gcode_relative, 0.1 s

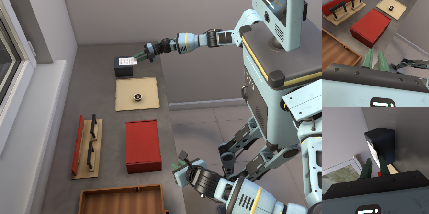R 594 -591 885, 94 16 -29, -30 2 -96, 22. L 469 259 1000, 31 -70 -65, -91 -41 0, 16. Base. Camera 585 735 1841, -8 -68 -73, -99 11 0

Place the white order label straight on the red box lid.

T1 G91 G1 X0.0 Y0.0 Z0.0 A0.0 B0.0 C0.0 S0.3
